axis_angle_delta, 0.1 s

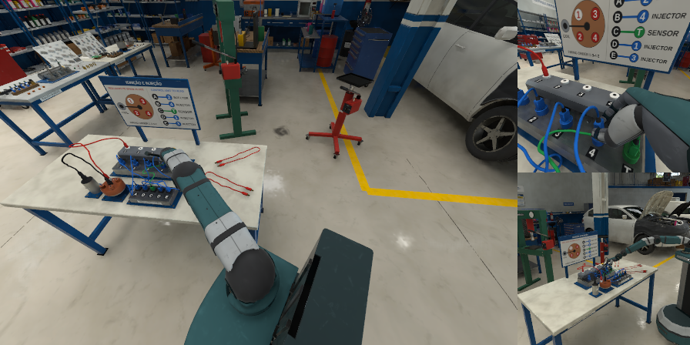R 852 -301 905, 55 27 -79, 48 -88 2, 4, tips 17 34 124, 16 61 125, 7 45 62. Base. Head -61 46. Camera -22 104 1626, 34 -60 -72, -87 -49 0

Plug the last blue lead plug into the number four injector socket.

position: 0.0 0.0 -0.6; rotation: -0.60 0.42 0.68 1.4; gripper: 0.0; thumb: 0.2 2.6 -1.1; index: 0.5 -2.7 -1.2; middle: 0.0 0.0 0.0
base: 0.0 0.0 0.0
